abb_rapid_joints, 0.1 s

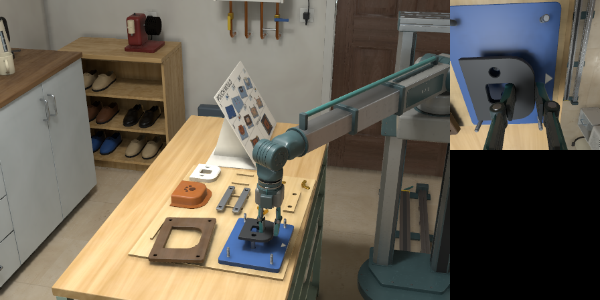R joints 33 89 206 188 0 -89 -31, 764 -466 71, 0 0 -100, 3 100 0, 26. Torso joints 676. Base. Camera 2163 -218 996, -87 -23 -43, -25 97 -2
MoveAbsJ [33.2,88.8,205.8,188.1,0.1,-89.0,-31.4], vmax, fine, tool0;
g_MoveTo 26.3;
Set_torso [676.1];
Set_base [0.0,0.0,0.0];

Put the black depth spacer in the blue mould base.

MoveAbsJ [33.2,88.8,206.1,188.5,0.2,-88.9,-31.5], vmax, fine, tool0;
g_MoveTo 0.0;
Set_base [-0.2,0.1,0.0];
